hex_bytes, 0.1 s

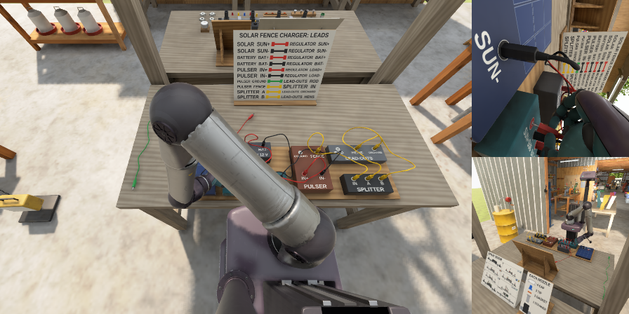R -6 715 291, 82 57 0, 2 -2 100, 0, tips 17 36 106, 18 57 108, 6 45 63, -10 43 56, -22 42 51. Base. Head 0 62. Camera 1643, 0 88 47, 100 0 0

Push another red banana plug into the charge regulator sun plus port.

80E8067F0800800800FFF800800800800800800800800800800800800800800800800800800800800
